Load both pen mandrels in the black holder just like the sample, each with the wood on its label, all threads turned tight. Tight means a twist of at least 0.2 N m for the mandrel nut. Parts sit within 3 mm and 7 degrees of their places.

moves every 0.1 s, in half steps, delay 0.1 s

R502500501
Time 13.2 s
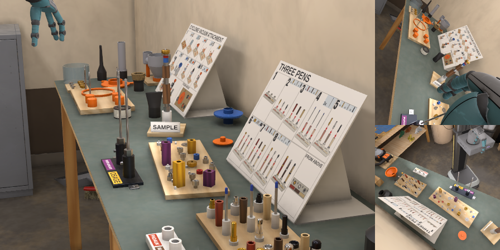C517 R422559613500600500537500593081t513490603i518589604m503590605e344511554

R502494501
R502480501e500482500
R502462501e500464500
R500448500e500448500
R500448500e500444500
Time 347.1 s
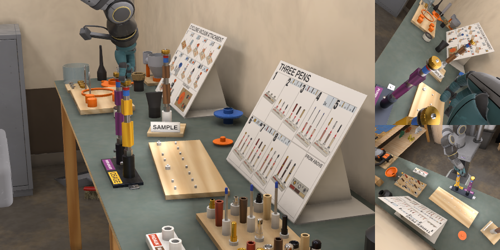C517 R467583613500600500516500599031t513510592i513569592m505536562e413507538

R475410477t500499500i500501500
R457424460
R444446451
R444466451
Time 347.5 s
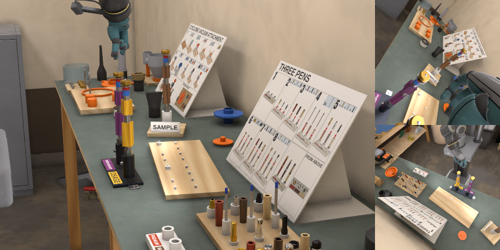C517 R463568609501600500516500599033t513508592i513571593m505536562e401503540

R452480456e400500562
R464486467
R479492478
hold
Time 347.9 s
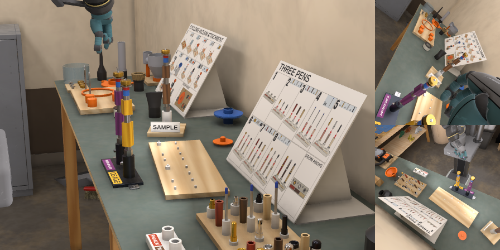C517 R455565602501600500516500599033t513508592i513571593m505536562e383502549

hold
hold
hold
hold
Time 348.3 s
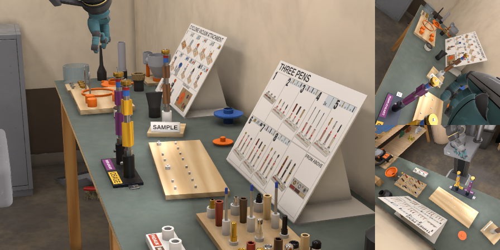C517 R454564601500600500515500599033t513508592i513571593m505536562e381502551

hold
R501500498
hold
hold
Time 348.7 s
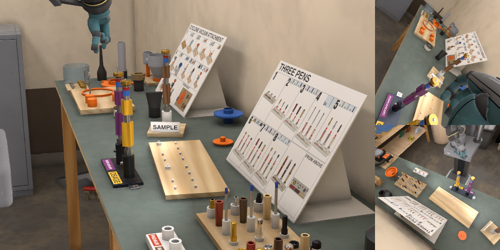C517 R454564601500600500515500599033t513508592i513571593m505536562e381502551

hold
hold
hold
hold
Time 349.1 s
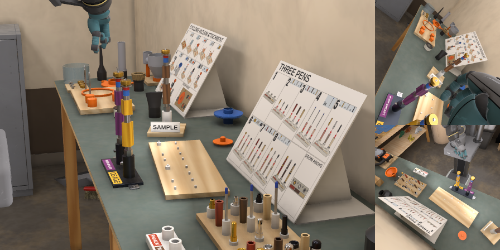C517 R454565601500600500515500599033t513508592i513571593m505536562e381502551

done
